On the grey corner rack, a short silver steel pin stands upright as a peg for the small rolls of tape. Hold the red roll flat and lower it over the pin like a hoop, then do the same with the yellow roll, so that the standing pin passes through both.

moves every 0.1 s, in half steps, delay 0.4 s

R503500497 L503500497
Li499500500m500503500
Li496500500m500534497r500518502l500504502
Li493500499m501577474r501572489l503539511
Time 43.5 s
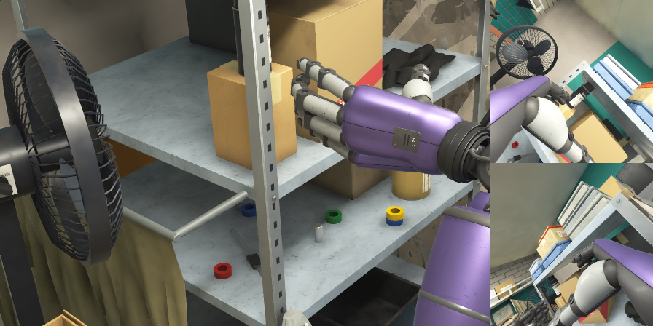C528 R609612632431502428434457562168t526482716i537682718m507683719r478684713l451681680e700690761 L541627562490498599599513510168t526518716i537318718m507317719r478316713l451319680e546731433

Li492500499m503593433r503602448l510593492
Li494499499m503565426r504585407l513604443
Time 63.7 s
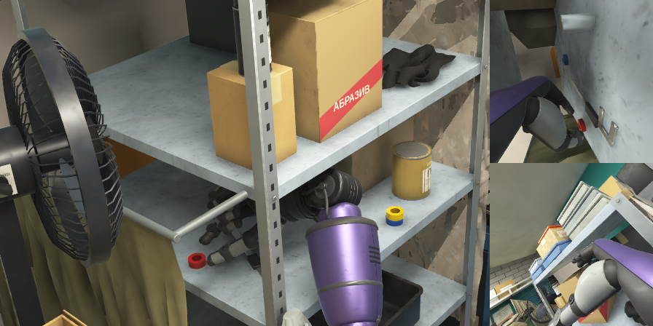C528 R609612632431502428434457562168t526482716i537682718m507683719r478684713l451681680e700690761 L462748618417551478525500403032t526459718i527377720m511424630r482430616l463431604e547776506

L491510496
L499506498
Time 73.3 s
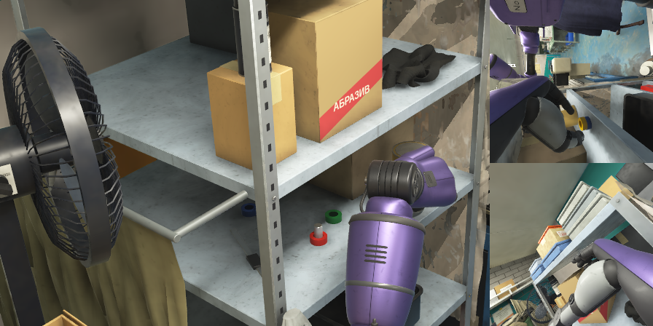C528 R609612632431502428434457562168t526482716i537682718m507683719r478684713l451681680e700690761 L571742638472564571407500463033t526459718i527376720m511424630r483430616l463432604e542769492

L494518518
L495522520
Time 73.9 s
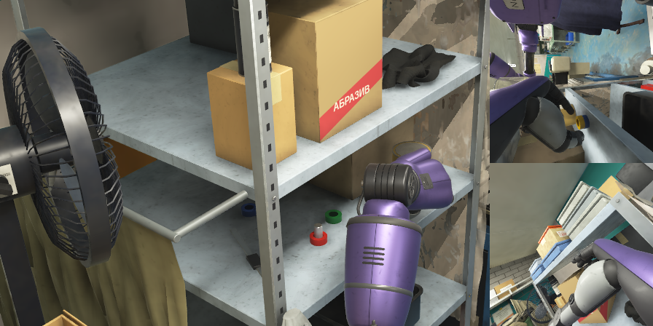C528 R609612632431502428434457562168t526482716i537682718m507683719r478684713l451681680e700690761 L570745641472564571407500463033t526459718i527376720m511424630r483430616l463432604e543770493

hold
hold
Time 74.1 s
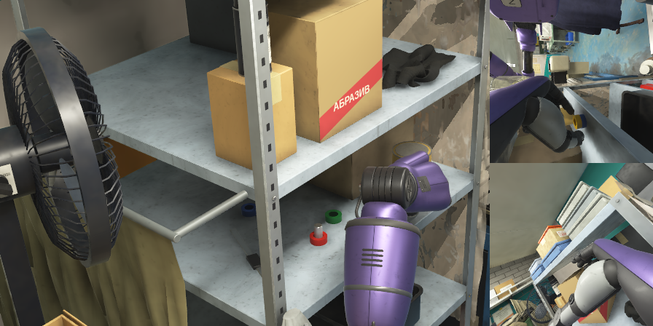C528 R609612632431502428434457562168t526482716i537682718m507683719r478684713l451681680e700690761 L569748642472564571407500463033t526459718i527376720m511424630r483430616l463432604e544772493

Lt501495500i500505500
Lt501487500i500513500
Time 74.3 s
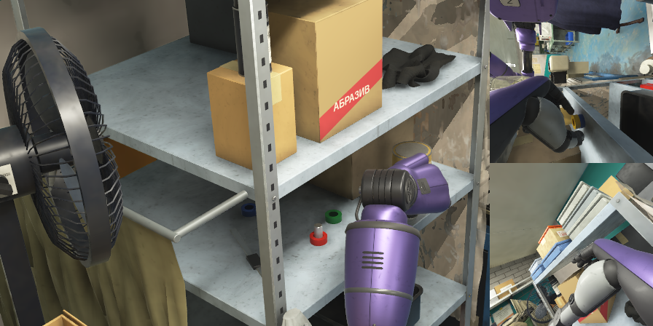C528 R609612632431502428434457562168t526482716i537682718m507683719r478684713l451681680e700690761 L569749642472564572407501463033t526459718i527376720m511424630r483430616l463432604e544773493

Lt500493500i500509500
Lt500496499i500505498m500500498r500500498l500500498
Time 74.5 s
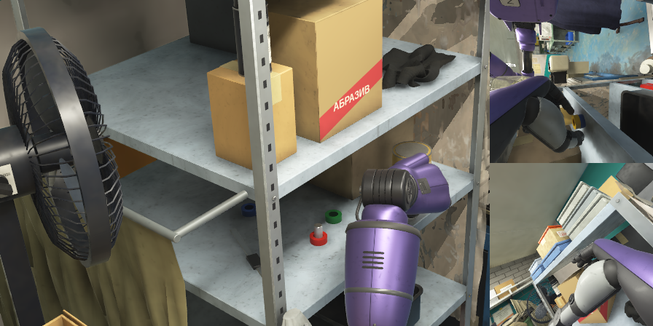C528 R609612632431502428434457562168t526482716i537682718m507683719r478684713l451681680e700690761 L569749642472564572407500463033t526459718i527376720m511424630r483430616l463432604e545773493

Lt500496499i500504498m500500495r500500495l501499496
Lm500501494r500500495l501499495
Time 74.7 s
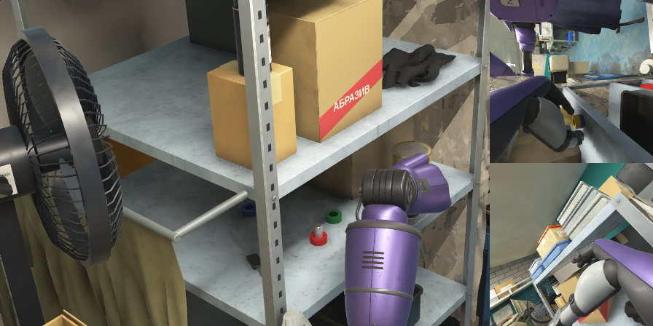C528 R609612632431502428434457562168t526482716i537682718m507683719r478684713l451681680e700690761 L569749642472564572407500463029t526456718i527379720m511424630r483430616l463432604e544773493

Lm500500494r500500495l501499496
Li500503500m500500494r500499495l500499496
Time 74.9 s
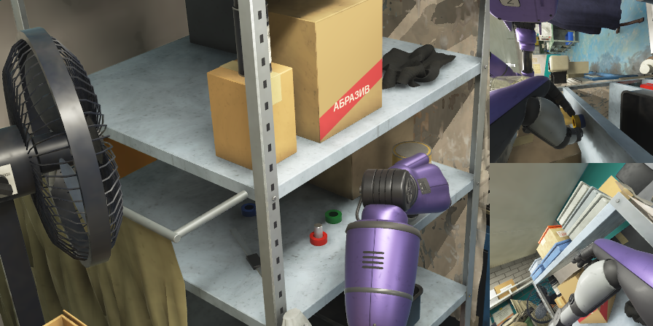C528 R609612632431502428434457562168t526482716i537682718m507683719r478684713l451681680e700690761 L569748642472564572407500463019t527450718i527386720m511424630r483430616l463432604e544773493

Ll500499497
Lm500499496r499498497l500499497
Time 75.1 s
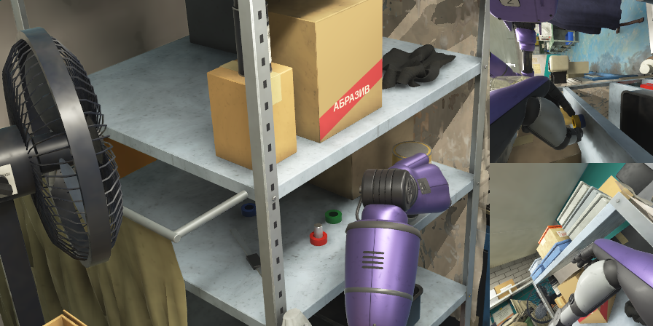C528 R609612632431502428434457562168t526482716i537682718m507683719r478684713l451681680e700690761 L569748642472564572407500463018t527450717i527387719m511424625r483430611l463431600e544773493

Lr499498497
hold
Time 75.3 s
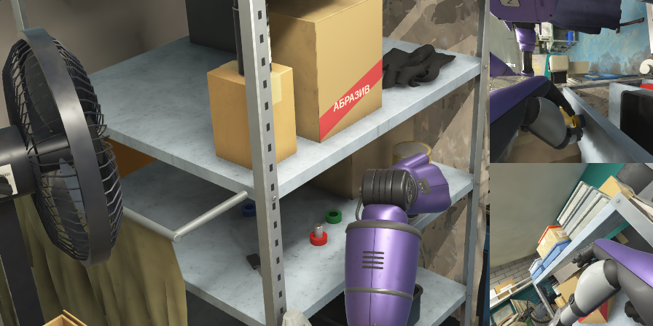C528 R609612632431502428434457562168t526482716i537682718m507683719r478684713l451681680e700690761 L569748642472564572407500463018t527449717i527387719m511424622r483430609l463430598e544773493

L499490498
L495480497500498500500
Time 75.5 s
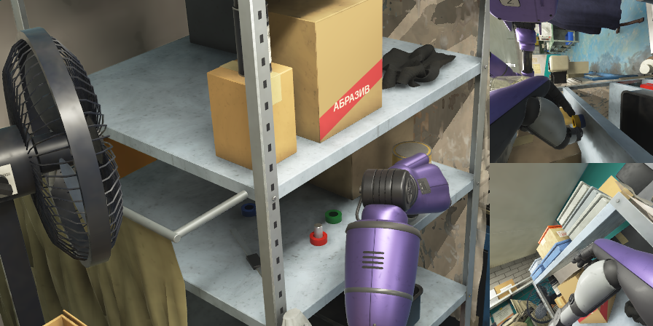C528 R609612632431502428434457562168t526482716i537682718m507683719r478684713l451681680e700690761 L569748642472564572407500463018t527450717i527387719m511424619r483429606l463430596e544773493

L479470491500492500500
L460468484498486501500
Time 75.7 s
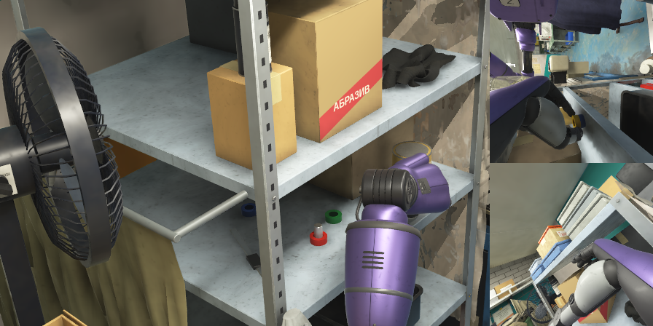C528 R609612632431502428434457562168t526482716i537682718m507683719r478684713l451681680e700690761 L569748642472564572407500463018t527450717i527387719m511423618r483428605l462429595e544773493

L438474477500482500500
L422484473500478500500e499496473
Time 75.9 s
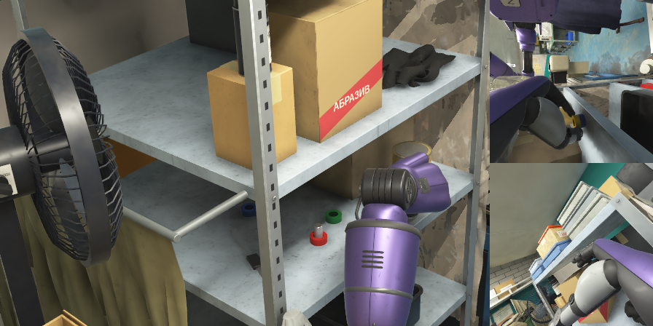C528 R609612632431502428434457562168t526482716i537682718m507683719r478684713l451681680e700690761 L569747642472564571407500463018t527450717i527387719m511423618r483428605l462429595e544771493

L416490473500476500500
L416490473501474502500
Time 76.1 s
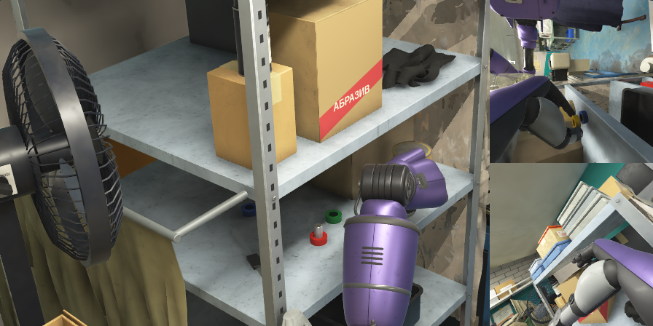C528 R609612632431502428434457562168t526482716i537682718m507683719r478684713l451681680e700690761 L564743640468564569409500458018t527449717i527387719m511423618r483428605l462429595e542769492

L416490473501474502500
L420490472501474502500
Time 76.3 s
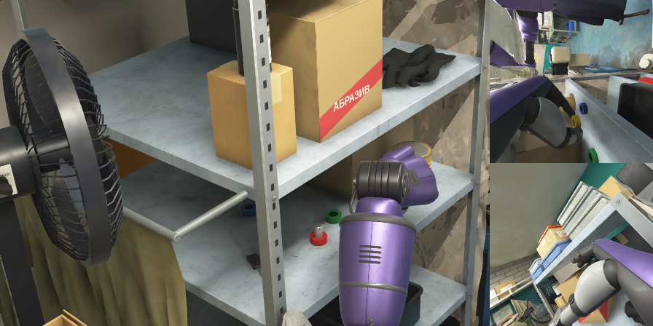C528 R609612632431502428434457562168t526482716i537682718m507683719r478684713l451681680e700690761 L558742638464564567412500453018t527449717i527387719m511423618r483428605l462429595e542768490

L427494476501478502500
L439496481501482502500
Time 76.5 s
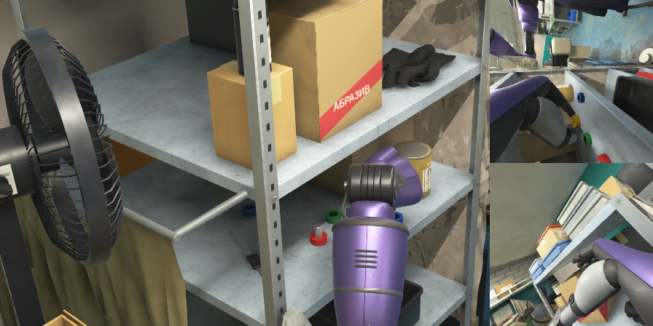C528 R608612632431502428434457562168t526482716i537682718m507683719r478684713l451681680e700690761 L545741634457565563418501443018t527449717i527387719m511423618r483428605l462429595e542766484

L458496489501486504500
L477498492499490504500
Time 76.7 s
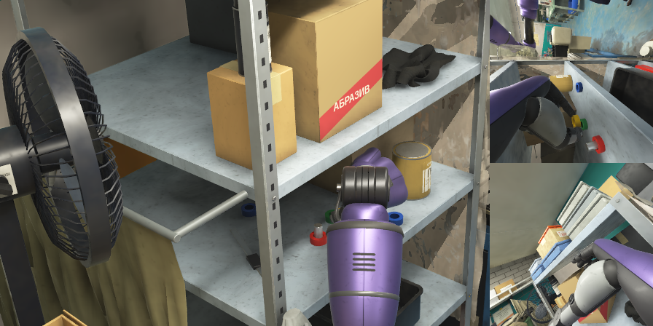C528 R609612632431502428434457562168t526482716i537682718m507683719r478684713l451681680e700690761 L535740631451565558424501435018t527449717i527387719m511423618r483428605l462429595e541765480

L493498496
hold
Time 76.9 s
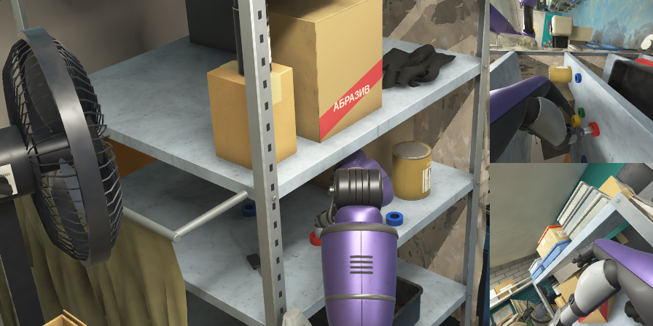C528 R608612632431502428434457562168t526482716i537682718m507683719r478684713l451681680e700690761 L528740629448565555428501431018t527449717i527387719m511423618r483428605l462429595e541764478

hold
hold
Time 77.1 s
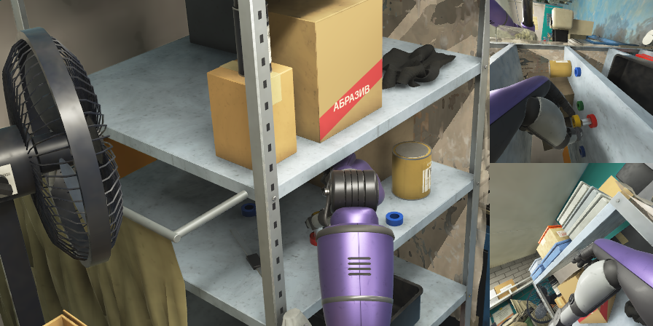C528 R608612632431502428434457562168t526482716i537682718m507683719r478684713l451681680e700690761 L525739628446565554430501429018t527449717i527387719m511423618r483428605l462429595e541764477

L501498498
hold
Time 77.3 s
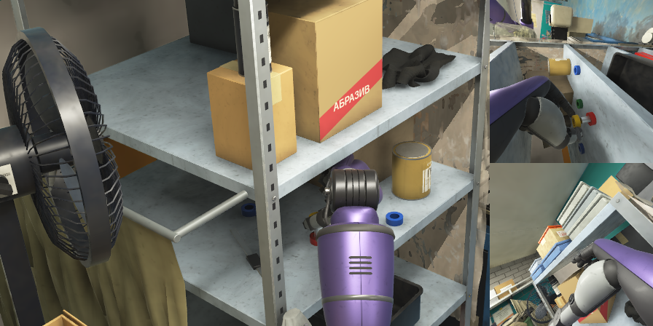C528 R609612632431502428434457562168t526482716i537682718m507683719r478684713l451681680e700690761 L524739628445565553431500428018t527449717i527387719m511423618r483428605l462429595e541763477

hold
hold
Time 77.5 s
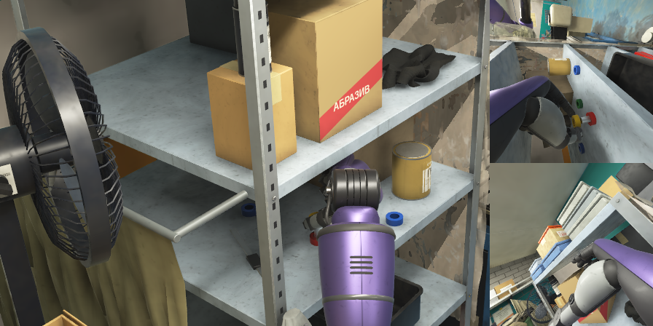C528 R609612632431502428434457562168t526482716i537682718m507683719r478684713l451681680e700690761 L524739628444564553431500428018t527449717i527387719m511423618r483428605l462429595e541763477

L504500499
L504502499
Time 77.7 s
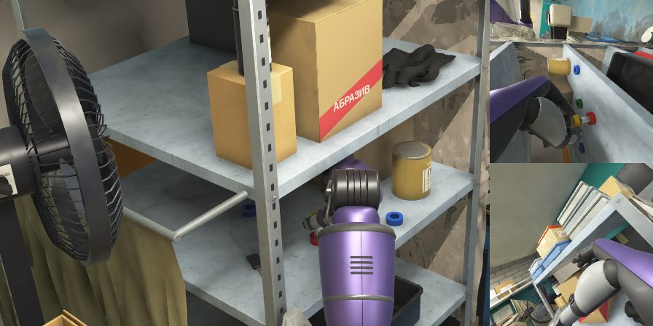C528 R609612632431502428434457562168t526482716i537682718m507683719r478684713l451681680e700690761 L524739628444564553431500428018t527449717i527387719m511423618r483428605l462429595e541763477

L504506499
L502510499
L502512499
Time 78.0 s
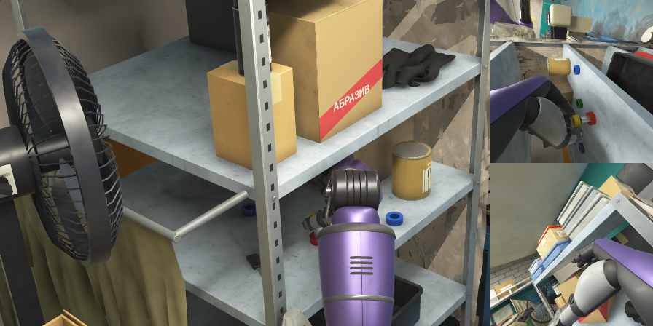C528 R609612632431502428434457562168t526482716i537682718m507683719r478684713l451681680e700690761 L524740628444564553431500428018t527449717i527387719m511423618r483428605l462429595e541763477

L504514499
L503520497
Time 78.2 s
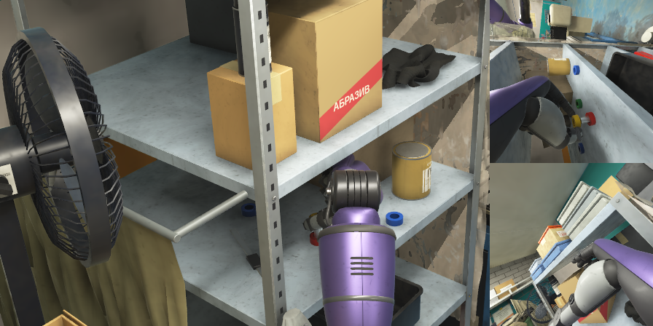C528 R609612632431502428434457562168t526482716i537682718m507683719r478684713l451681680e700690761 L524740628444564553431500427018t527449717i527387719m511423618r483428605l462429595e541764477

L501524498
L502522499
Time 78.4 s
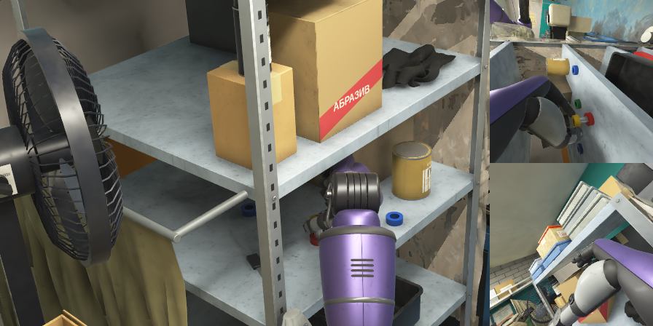C528 R609612632431502428434457562168t526482716i537682718m507683719r478684713l451681680e700690761 L524742628444564553431500427018t527449717i527387719m511423618r483428605l462429595e542765476

L502516499e509520512
L504506499
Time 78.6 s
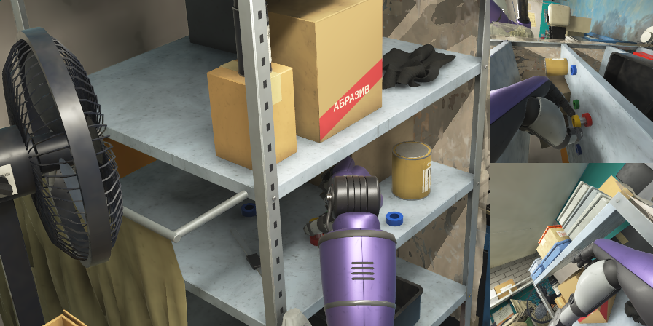C528 R609612632431502427434457562168t526482716i537682718m507683719r478684713l451681680e700690761 L524745628444564553431500427018t527449717i527387719m511423618r483428605l462429595e543766475

L503500497
L501498498
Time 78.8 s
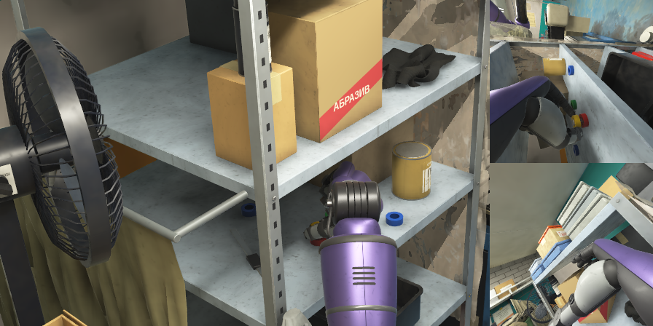C528 R609612632431502428434457562168t526482716i537682718m507683719r478684713l451681680e700690761 L524747628444564553431500428018t527449717i527387719m511423618r483428605l462429595e544767474

hold
Li500502500
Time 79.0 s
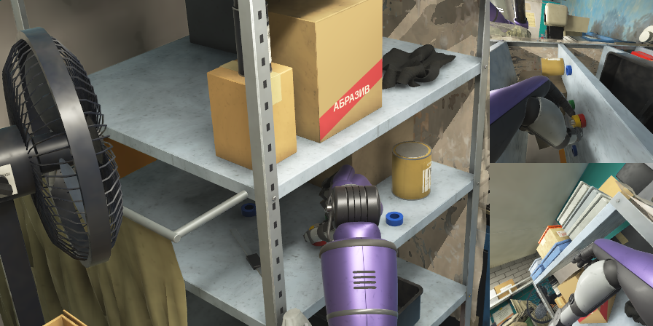C528 R608612632431502427434457562168t526482716i537682718m507683719r478684713l451681680e700690761 L524748628444564553431500428018t527449717i527387719m511423618r483428605l462429595e545768474

Lt500499500i500501500
Lt500501500i500499500l500500501
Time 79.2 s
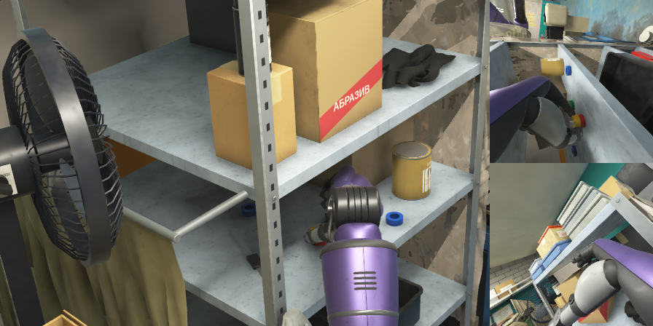C528 R609612632431502427434457562168t526482716i537682718m507683719r478684713l451681680e700690761 L524749628444564553431500428018t527449717i527387719m511423618r483428605l462429595e545769474

Lt500503500i500498500l500500501
Lt500504500i500497500l501500500
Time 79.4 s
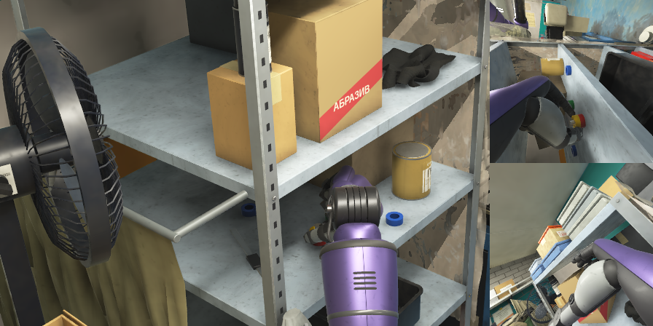C528 R609612632431502428434457562168t526482716i537682718m507683719r478684713l451681680e700690761 L524749628444564553431500428018t526449717i527387719m511423618r483428605l462429595e545769474

Lt500504500i500496500l501500500
Lt500505500i499494500m500500504r500501503l500500503
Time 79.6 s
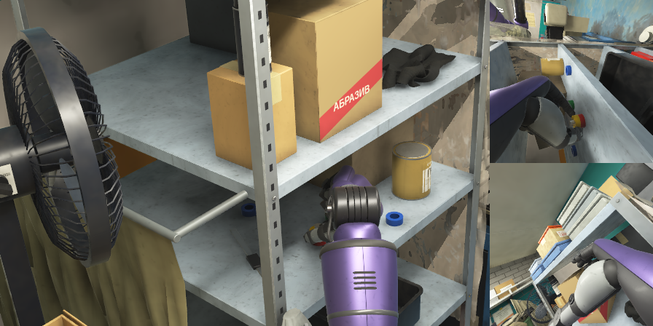C528 R609612632431502428434457562168t526482716i537682718m507683719r478684713l451681680e700690761 L524749628444564553431500428019t526450718i527386720m511423618r483428605l462429595e545769474

Lt500504500m500501509r500502508l501503505
Lt500503500m500501509r500502508l501503505
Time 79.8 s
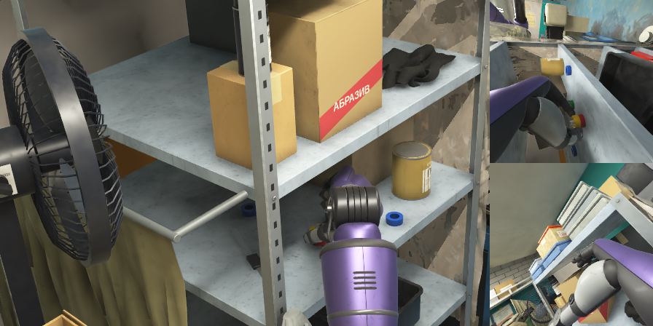C528 R609612632431502428434457562168t526482716i537682718m507683719r478684713l451681680e700690761 L524749628444564553431500428021t526451717i527385720m511423618r482428605l462429595e545769474

Lm500501506r500502505l501502505
Lm499500504r500500504l501500503
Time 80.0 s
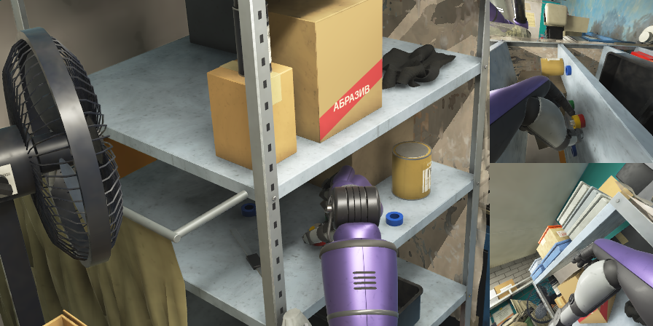C528 R609612632431502428434457562168t526482716i537682718m507683719r478684713l451681680e700690761 L524749628444564553431500428025t526454718i527382720m511423618r482428605l462429595e545769474

Ll501499503
hold
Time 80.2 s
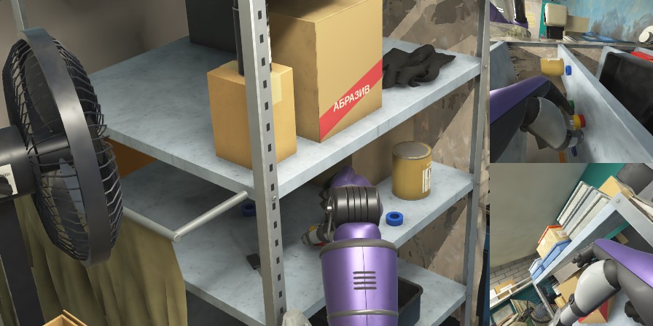C528 R609612632431502428434457562168t526482716i537682718m507683719r478684713l451681680e700690761 L524749628444564553431500428030t526457718i526378720m511424626r483430611l462432600e545769474

Lm500499501
hold
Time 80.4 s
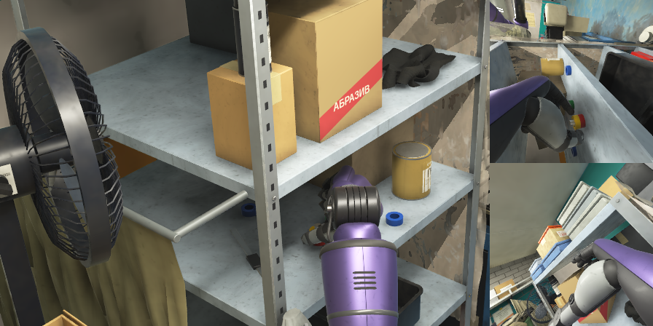C528 R609612632431502428434457562168t526482716i537682718m507683719r478684713l451681680e700690761 L524749628444564553431500428030t526458718i526378720m511425628r483430613l462432602e545769474

L503496497t500504500i500497500
L510494491t500506500i500495500
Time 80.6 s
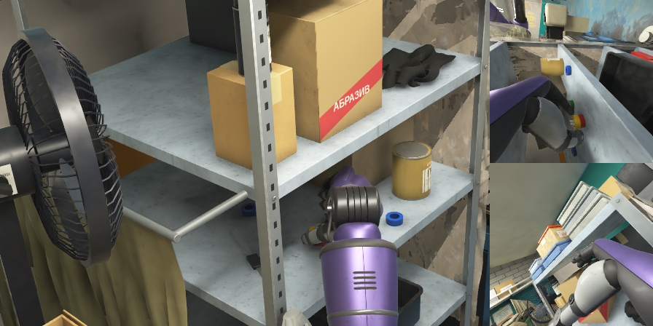C528 R609612632431502428434457562168t526482716i537682718m507683719r478684713l451681680e700690761 L524749628444564553431500428030t526458718i526378720m511425629r483430615l463432604e545769474

L518488483
L531480467
L541472452498502501500
L551468435496504501500
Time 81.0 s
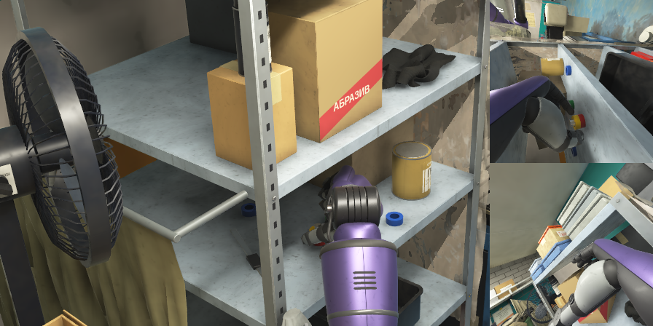C528 R609612632431502428434457562168t526482716i537682718m507683719r478684713l451681680e700690761 L525748628444564553431500428034t526460718i527376720m511424630r483430615l463431604e545769473

L555470425
L551476428
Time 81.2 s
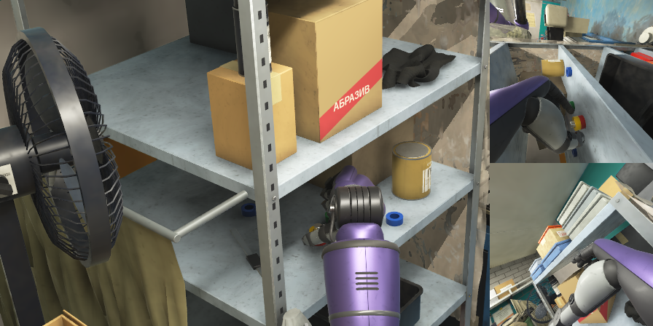C528 R608612632431502427434457562168t526482716i537682718m507683719r478684713l451681680e700690761 L526748626444564553431500428038t526463718i527373720m511424630r483430615l463431604e545768473

L544482439499498498500e511494464
L530486457e507500481
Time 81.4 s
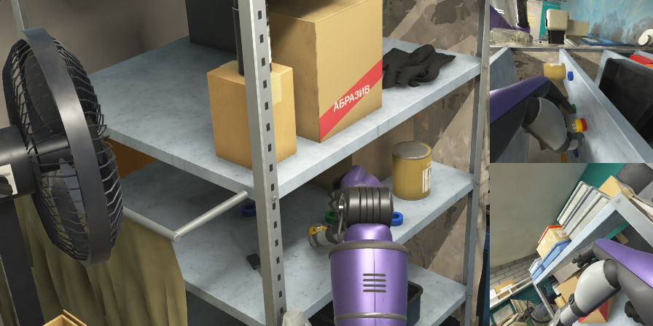C528 R609612632431502427434457561168t526482716i537682718m507683719r478684713l451681680e700690761 L530745621444564553431499428039t526463718i527373720m511424630r483430615l463431604e545767468

L519492476499498496500
L508496490
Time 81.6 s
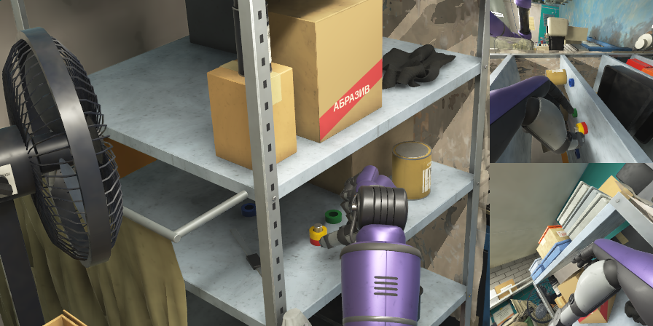C528 R609612632431502427434457561168t526482716i537682718m507683719r478684713l451681680e700691761 L538741611444564553430499429039t526464718i527373720m511424630r483430615l463431604e547763457

hold
hold
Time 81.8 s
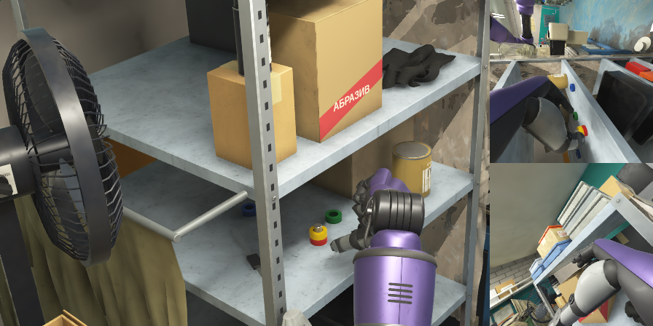C528 R609612632431502427434457561168t526482716i537682718m507683719r478684713l451681680e700690761 L542739605444563554430499428039t526464718i527373720m511424630r483430615l463431604e549763453

hold
hold
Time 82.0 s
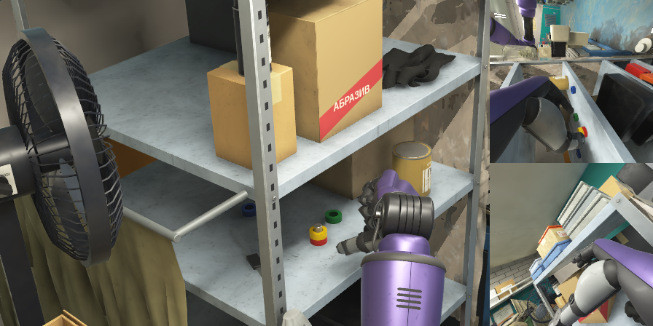C528 R609612632431502427434457562168t526482716i537682718m507683719r478684713l451681680e700690761 L544739603444563554431500428039t526464718i527373720m511424630r483430615l463431604e549763452

hold
hold
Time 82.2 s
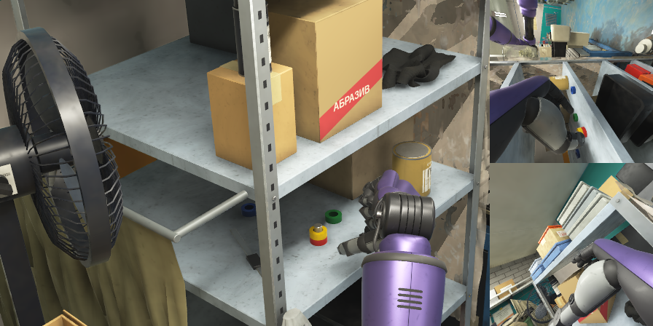C528 R609612632431502427434457562168t526482716i537682718m507683719r478684713l451681680e700690761 L544739603444564553431500428039t526464718i527373720m511424630r483430615l463431604e549763452

hold
hold
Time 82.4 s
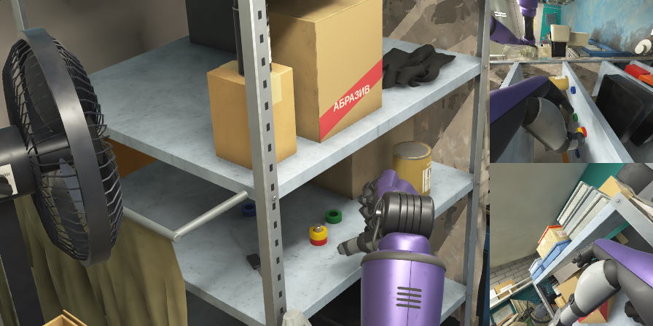C528 R609612632431502428434457562168t526482716i537682718m507683719r478684713l451681680e700690761 L544739603445564553431500428039t526464718i527373720m511424630r483430615l463431604e549763452

hold
hold
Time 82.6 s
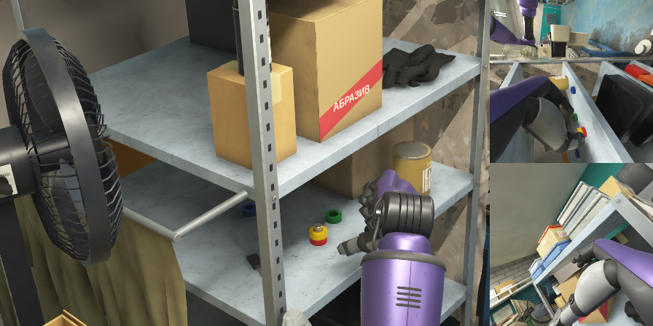C528 R609612632431502428434457562168t526482716i537682718m507683719r478684713l451681680e700690761 L544739603445564553431500428039t526464718i527373720m511424630r483430615l463431604e549763452

hold
hold
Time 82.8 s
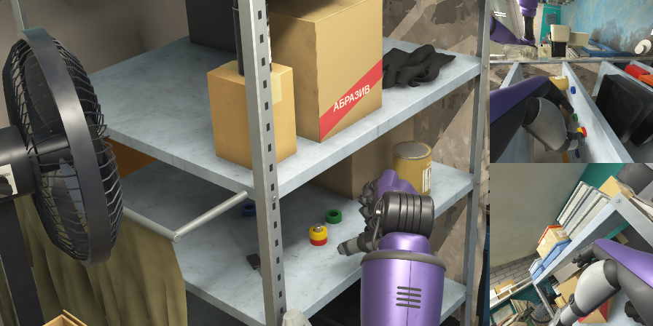C528 R609612632431502428434457562168t526482716i537682718m507683719r478684713l451681680e700690761 L544739603445564553431500428039t526464718i527373720m511424630r483430615l463431604e549763452

hold
hold
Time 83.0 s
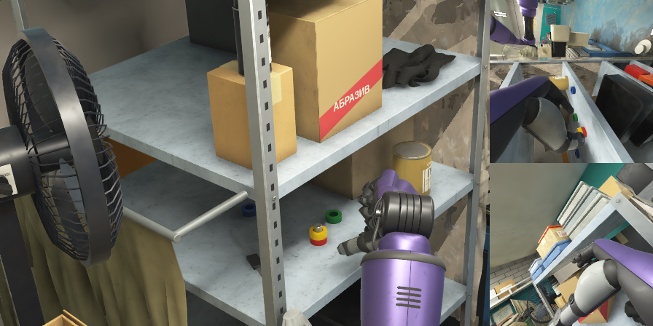C528 R609612632431502428434457562168t526482716i537682718m507683719r478684713l451681680e700690761 L544739603445564553431500428039t526464718i527373720m511424630r483430615l463431604e549763452

hold
hold
